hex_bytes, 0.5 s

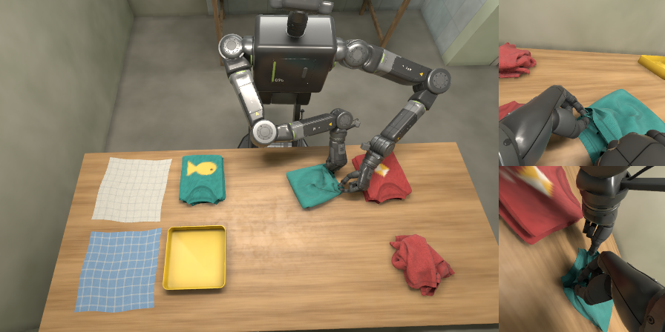R 331 1041 478, -32 94 -13, 37 0 -93, 0, tips 15 37 124, 16 57 125, 7 44 69, -10 40 62, -21 39 55. L 369 1035 383, -69 72 -8, -12 0 99, 0, tips 16 -39 123, 17 -56 124, 7 -45 63, -10 -43 56, -22 -42 51. Base. Camera 1074, -1 91 42, 100 1 0

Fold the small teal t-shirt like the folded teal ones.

800800800800800800EBE7FD7C78037F78358067F47FE81C80180281380180280D800800800800800800FB07FF89D82A7E576F82A80180685780581684E808819841800800800
